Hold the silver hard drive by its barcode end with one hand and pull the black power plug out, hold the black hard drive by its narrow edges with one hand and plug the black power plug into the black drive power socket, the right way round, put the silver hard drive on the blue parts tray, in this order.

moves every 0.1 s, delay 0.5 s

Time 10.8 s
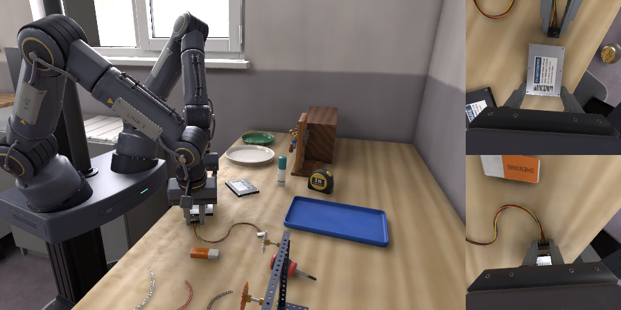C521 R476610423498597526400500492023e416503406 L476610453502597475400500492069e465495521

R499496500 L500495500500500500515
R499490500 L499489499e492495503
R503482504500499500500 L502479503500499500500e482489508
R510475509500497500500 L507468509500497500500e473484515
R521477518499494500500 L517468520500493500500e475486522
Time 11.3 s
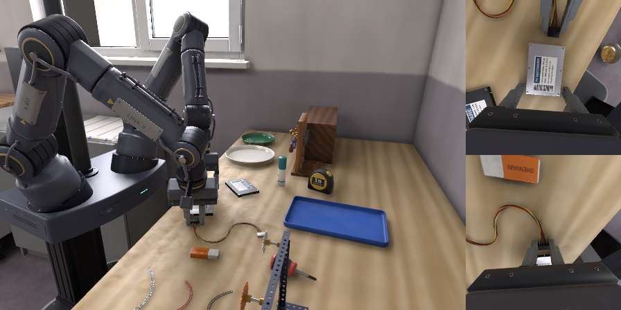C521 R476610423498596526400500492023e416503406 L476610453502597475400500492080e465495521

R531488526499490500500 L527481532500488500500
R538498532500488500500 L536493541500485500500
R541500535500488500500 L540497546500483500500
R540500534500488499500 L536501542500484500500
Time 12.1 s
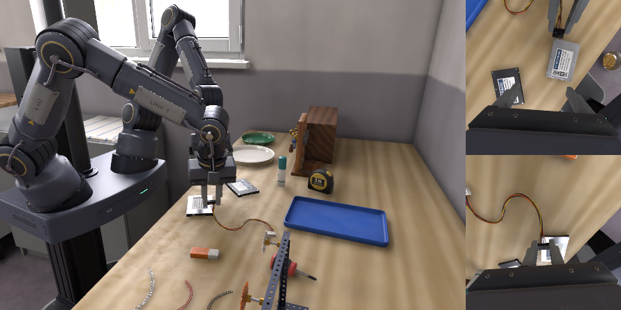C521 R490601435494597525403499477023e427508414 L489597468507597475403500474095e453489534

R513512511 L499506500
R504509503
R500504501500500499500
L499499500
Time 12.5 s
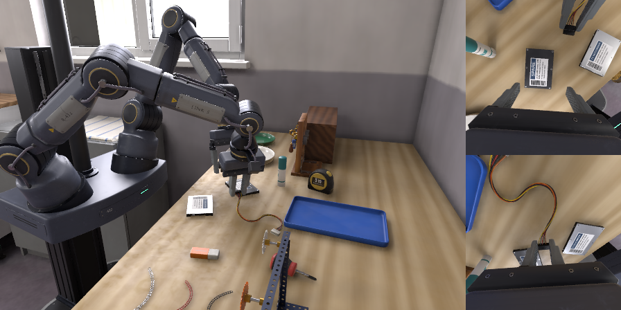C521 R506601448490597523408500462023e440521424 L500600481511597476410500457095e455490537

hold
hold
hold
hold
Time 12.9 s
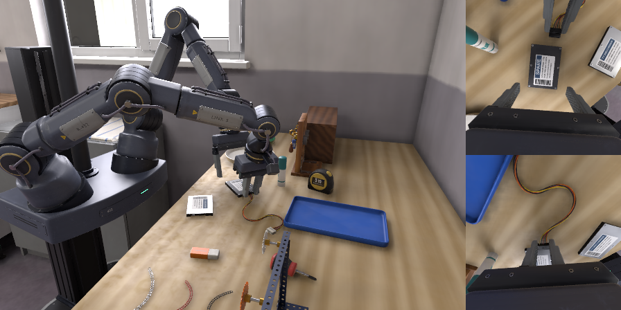C521 R512606453488596524410500457023e444527427 L501603482511597476410500456095e456491536

hold
R498499499 L499499499
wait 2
R499499499
hold
R499500500
R498503503 L499502499
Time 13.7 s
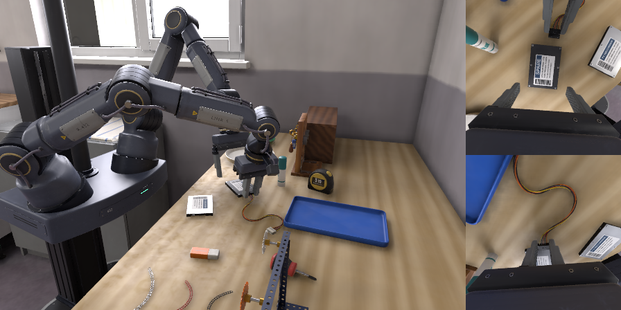C521 R511606453488597523410500457023e444527426 L501603482511597477410500456095e456491536

R498506506 L500506498500501500500
R497509507 L501511496
R498509505 L502513496
R498505502 L501512496
L500509498
R499499500500501499500 L499504499
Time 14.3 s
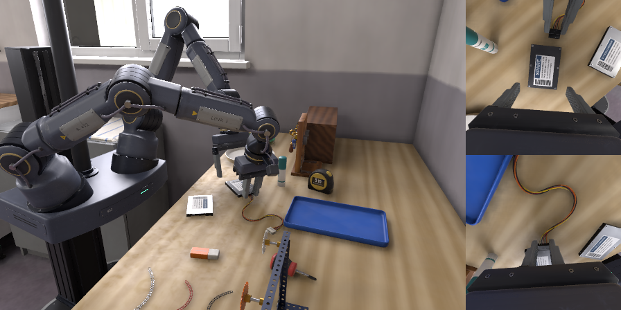C521 R511607453488597523410500457023e444527427 L501604482511597477410500457095e457491535

hold
hold
hold
L499499499500500500460
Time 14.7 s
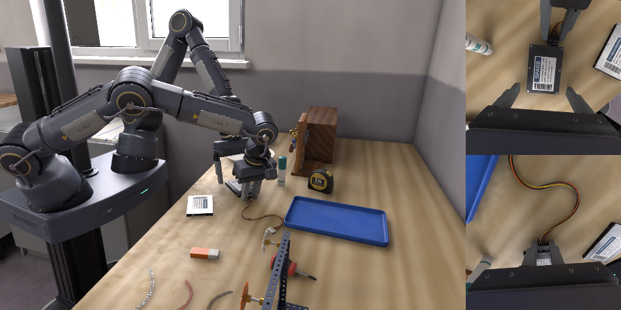C521 R511610455488597523410500457023e444528427 L502609480511597476410500457095e461493532

L499499499500500500460
L499499499500500500460
hold
L499500500500500500460
L499500500500500500460
L499500500501500500490
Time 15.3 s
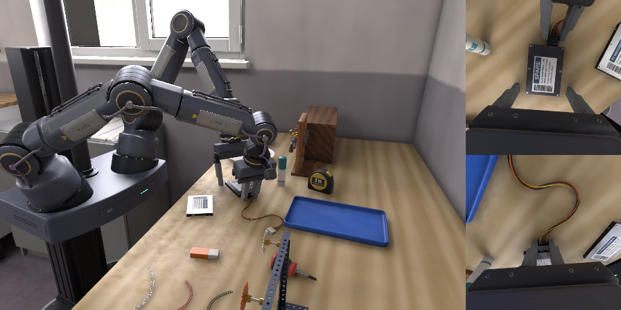C521 R511610455489597523409500458023e444528427 L502610480511597476410500457095e461493532

L499500500501500500490
L499500500500500500490
hold
hold
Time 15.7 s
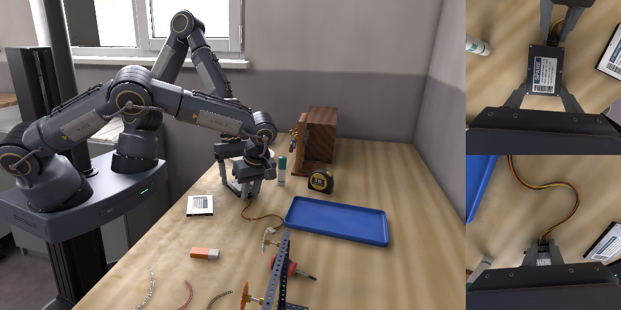C521 R511610455489597523409500458023e444528427 L502610480511597476410500457069e461493532

hold
hold
hold
R498499500500499500500
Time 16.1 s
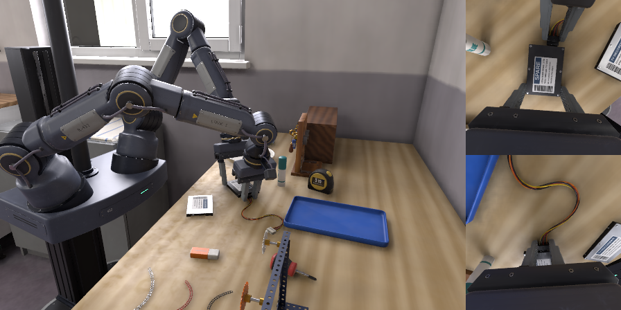C521 R511610455489597523409500458023e444528427 L502610480511597476410500457069e461493532

hold
R498499501
R498499502
R498499503e500499505
R497499503
R497499504
R497499505501500501500 L500500498500500499500
R496499507502500501500 L501501497499500499500
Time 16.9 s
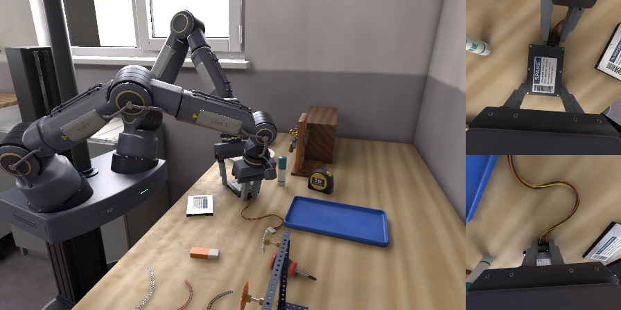C521 R511610455489597523410500457023e444527427 L502610480511597476410500457069e461493532

R495499509503500501500 L502501495
R495499509
hold
R496499508
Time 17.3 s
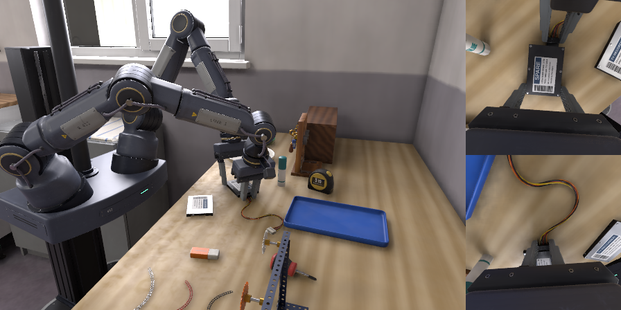C521 R510610456489597523410500457023e444527429 L502610480511597477409500458069e461493532

hold
hold
R495499510503499501500 L502501494498499498500
R494499512 L503502493
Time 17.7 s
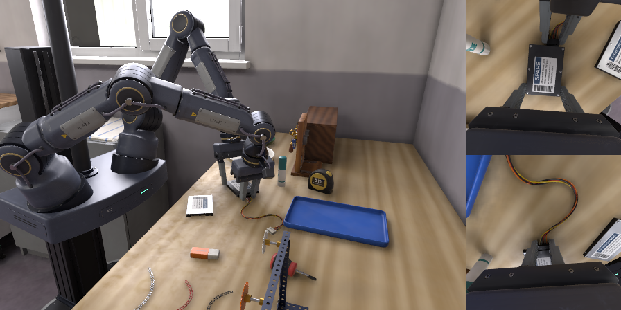C521 R510610457489597523409500458023e444526429 L502610480511597477409500458069e461493532

R493499514504499502500 L503502492497499498500
R493499514
R494499513 L503502492
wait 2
R496499508503499502500 L502501494498500499500
R498499504502499501500 L501501496499500499500
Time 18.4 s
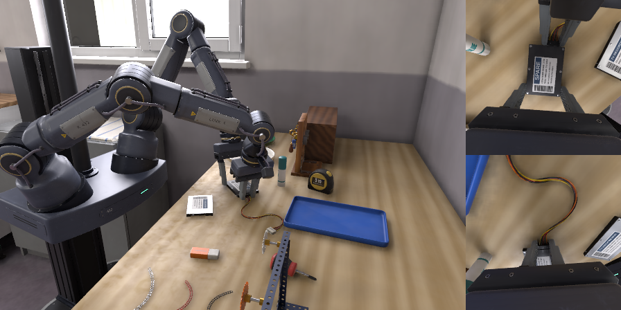C521 R509610457489597524410500457023e443526429 L502610480511596476409500458069e461493532

R500499500501499500500 L501500498
R501499496500499500500 L500500499500500500500
R501499496 L499500500
R500499496 L498500501501500500500
R500499497499500499500
L498500501
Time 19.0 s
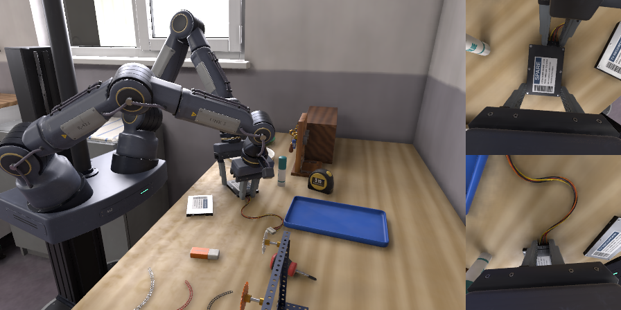C521 R510610457489596524410500457023e444527429 L502610480511597476409500458069e461493532

hold
hold
R499499498
R499499499499500500511 L498500501501500500512
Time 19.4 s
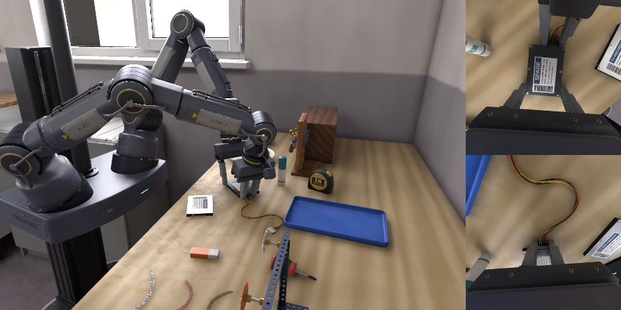C521 R510610457488596524410500456023e444527429 L502610480511596476410500457069e461493531

R499499500
hold
R499499499500500499500 L498500501500500500500
L499499500
R498499500
R499498500500500500540 L499498500
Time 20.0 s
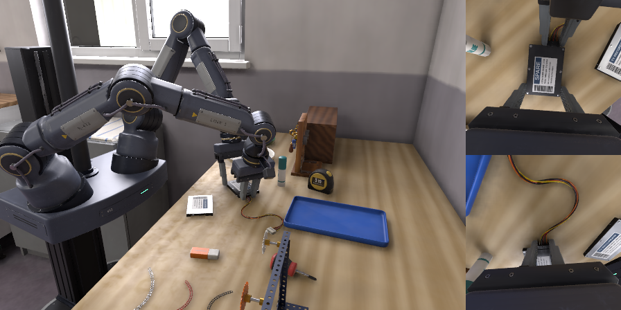C521 R510610457488597523410500457023e444527429 L502610480511597477410500457069e461493531

R499493500500500500540 L498494501
R498487500500501500540 L498487503
R494475500497502500533 L497475507
R489468499494503499500 L498466513
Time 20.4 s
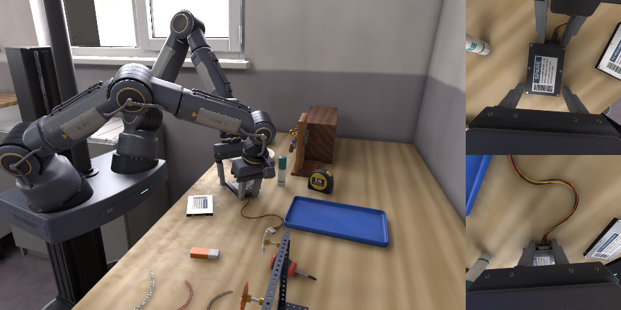C521 R510610457489597523410500457034e444527429 L502610480511597477410500457081e461493531

R482472498489504498500 L504464523
R475484496485506498500 L512467532
R472494496483507498500 L518474539
R472498496482508497500 L521479542
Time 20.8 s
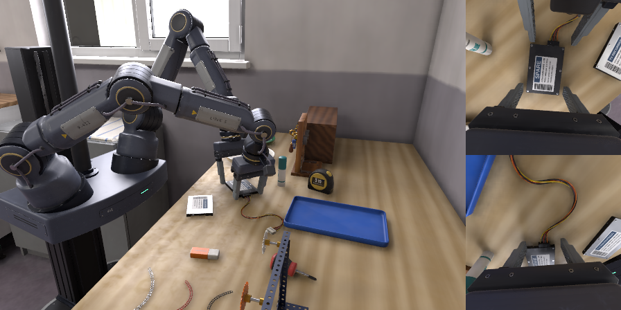C521 R510606457489597523410500457074e442524429 L502606481511597477410500457081e457491534

R472499496482508497500 L521484539
R472499496482508496500 L519486535
R472499496483507496500 L513490525
R472499497483507495500 L508493516
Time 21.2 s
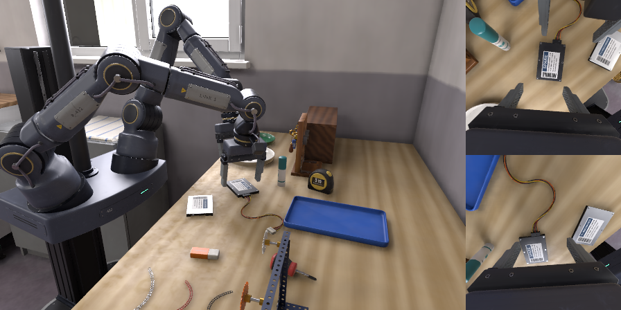C521 R502597456492599507407495464095e434511435 L505593491511597476410500457081e447488544

R472499497483507494500 L503496507
R472500496483507494500e480491533
R474504496485506494500e484496533 L499499500
R478508497487505495500
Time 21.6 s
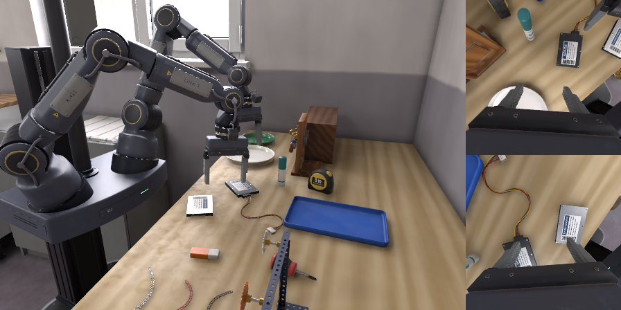C521 R491597455497598483403493476095e425503445 L513586507511597476410500457081e445488546

R486511498491504497500
R492512499
R497508499499500499500
hold
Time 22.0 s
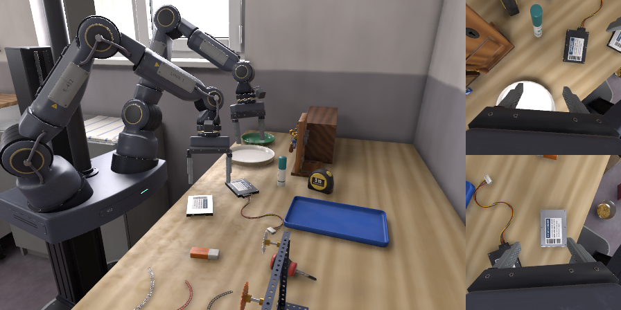C521 R480597453502592460401497488095e417499458 L515585510511597477410500457081e445488547

R498500500500500500500
hold
hold
R500503499
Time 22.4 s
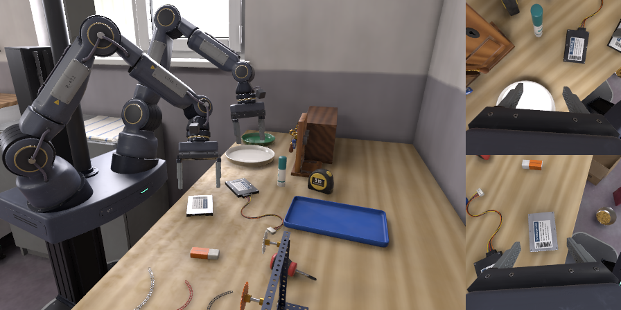C521 R475602453503587451400500492095e416500463 L515585510511597477410500457081e445488547

R500507497
R500511495
R500512493
R500511493
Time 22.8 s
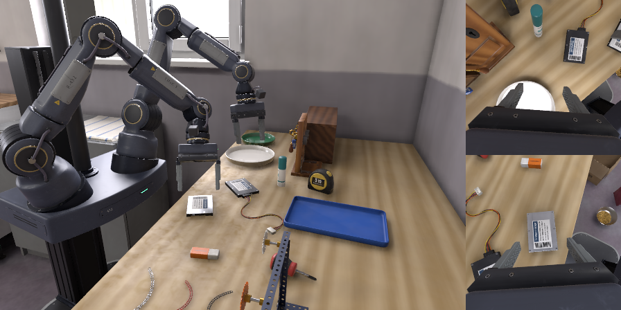C521 R475602453504587450400500492095e416500463 L515585510511597477410500457081e445488547

R499508495
R499504498
R499501499
hold
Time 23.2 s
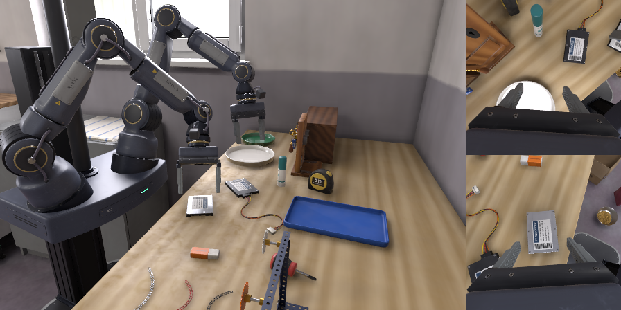C521 R476606451504587450400500492095e418502464 L515585510511597477410500457081e445488547

hold
R499499500500500500460
R499499500500500500460
R499499500500500500460
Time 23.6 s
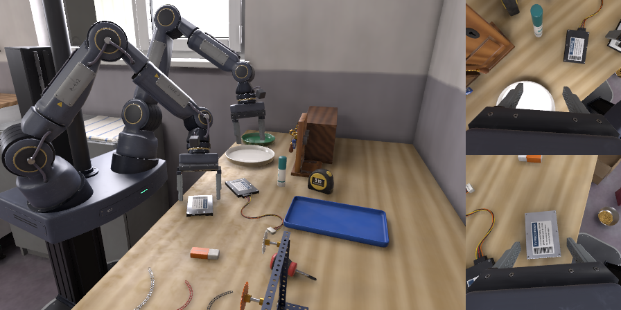C521 R476609450504587451400500492095e420503464 L515585510511597477410500457081e445488547

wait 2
R499499500500500499460
R499499499500500499460
R499499499500500500490
R499496499500500500490
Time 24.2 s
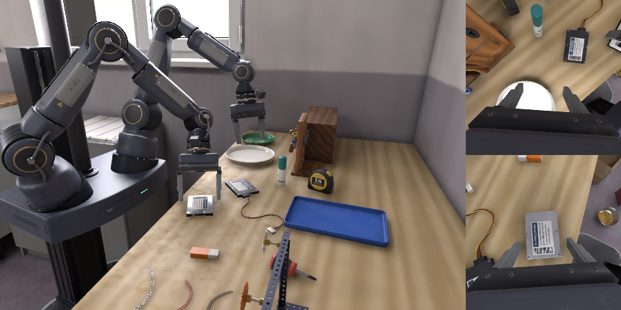C521 R476609450504587450400500492084e420503464 L515585510511597477410500457081e445488547

R499490500500500500490
R500478500500499500500
R502465499
R512461496501495500500
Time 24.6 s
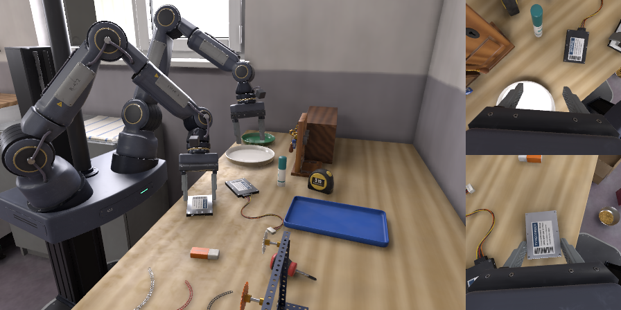C521 R476609450504587450400500492069e419503464 L515585510511597477410500457081e445488547

R527467492502488501500
R539479489503483501500
R545490488503481501500
R546497488503480500500
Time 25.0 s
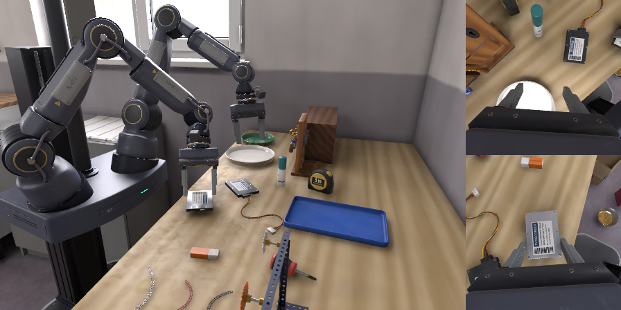C521 R476601449504587451400500491069e416499461 L515585510511597477410500457081e445488547

R546499488502480500500e520513486
R546498487501480500500
R546499488501480499500
R546499488501480498500
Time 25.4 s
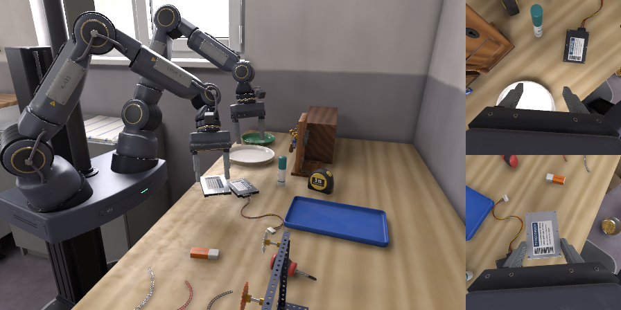C521 R491591446512589456404499471069e419499452 L515585510511597477410500457081e445488547

R546499488501480498500
R546499488500480498500
R547498488499480498500
R546498489499480498500
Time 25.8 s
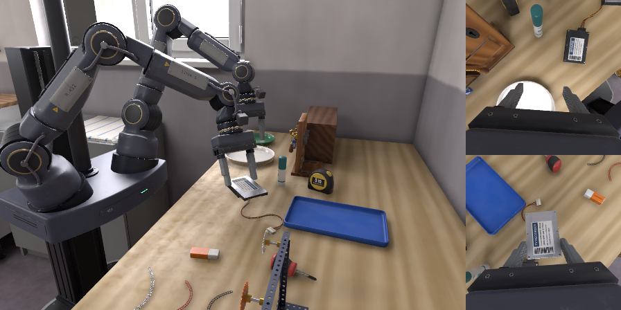C521 R510591441523590463416499445069e427505446 L515585510511597477410500457081e445488547

R546498489499480497500
R545504489499481496500
R541513490498482496500
R532523492498486497500
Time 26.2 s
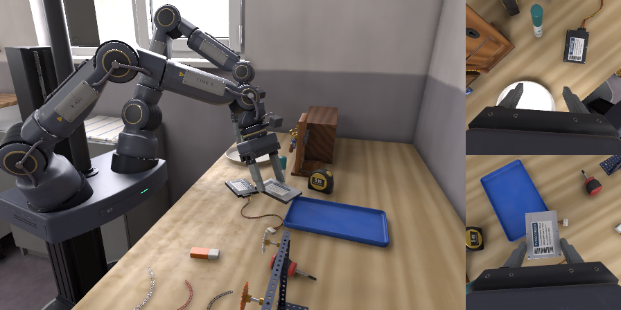C521 R530591436534590471435500424069e436514438 L515585510511597477410500457081e445488547

R518531496499492498500
R506530500
R501523501500499499500
R499515500
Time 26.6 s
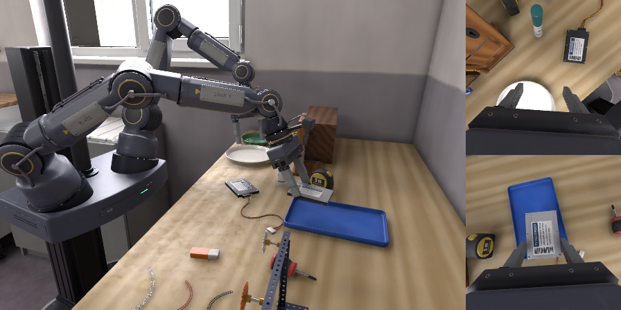C521 R548593431543588480458500409069e445529433 L515585510511597477410500457081e445488547

R498510500
R498506500
hold
hold
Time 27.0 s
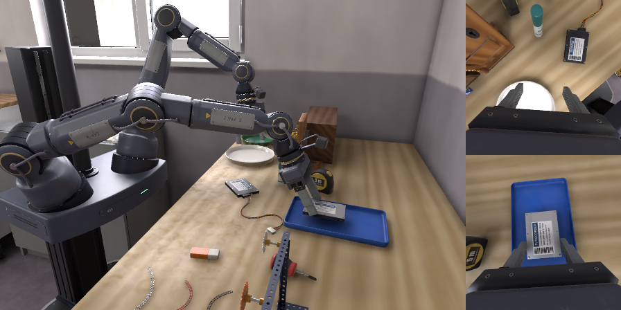C521 R553604430546587482464500407069e449539432 L515585510511597477410500457081e445488547

hold
R499500500500500500515
hold
hold
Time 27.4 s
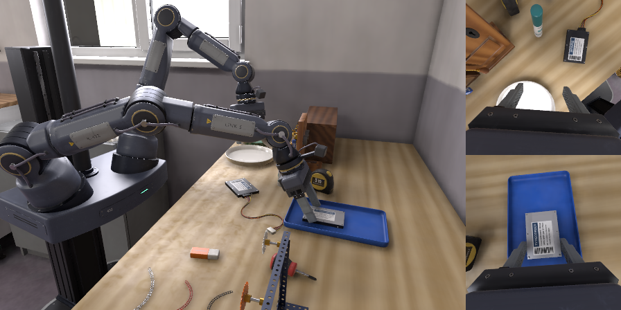C521 R553608430546587482464500407069e449539432 L515585510511597477410500457081e445488547

hold
hold
hold
R498498499
R498494499
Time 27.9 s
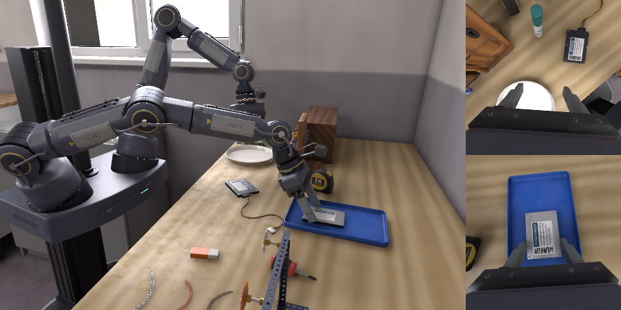C521 R553608430546587482464500407077e450540432 L515585510511597477410500457081e445488547

R498488499
R498478500
R496470500
R487464501
R478462501
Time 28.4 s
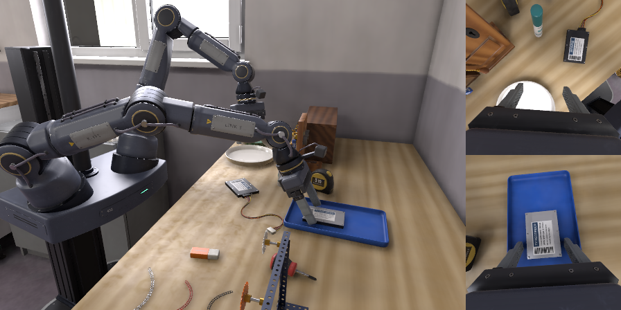C521 R553607430546587482464500407084e449539432 L515585510511597477410500457081e445488547

R473466501
R475474500
R480481500
R487488500
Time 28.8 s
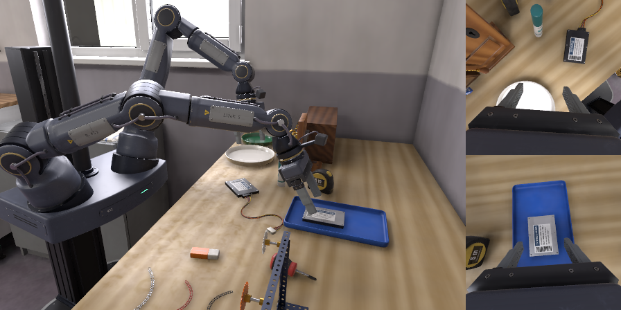C521 R551597430546587482464500407084e447532432 L515585510511597477410500457081e445488547

hold
hold
hold
hold
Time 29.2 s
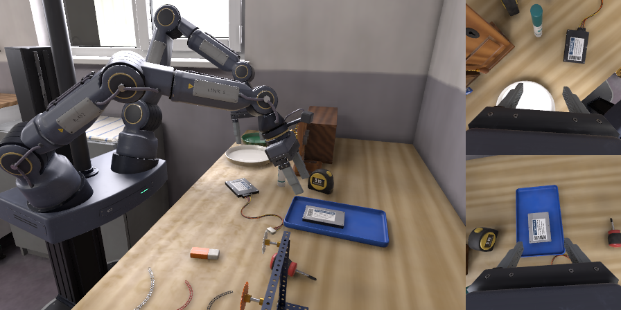C521 R542585431547587482464500407084e438518429 L515585510511597477410500457081e445488547

hold
hold
hold
hold
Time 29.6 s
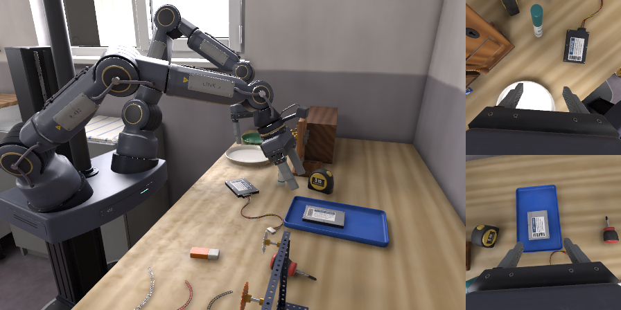C521 R541584431546587482464500407084e437516429 L515585510511597477410500457081e445488547

hold
hold
hold
hold
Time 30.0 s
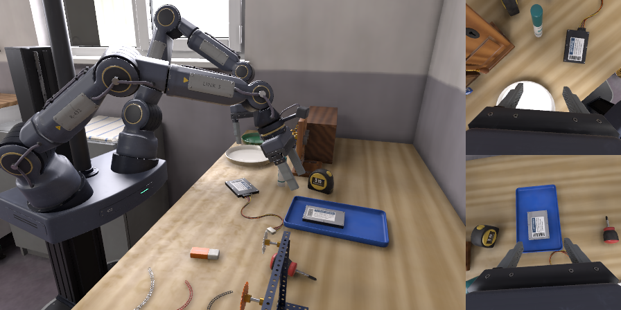C521 R541584431546587482464500407084e437516429 L515585510511597477410500457081e445488547

hold
hold
hold
hold
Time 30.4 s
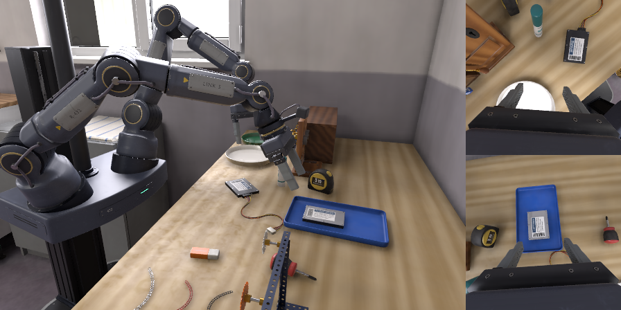C521 R541584431546587482464500407084e438516429 L515585510511597477410500457081e445488547

done
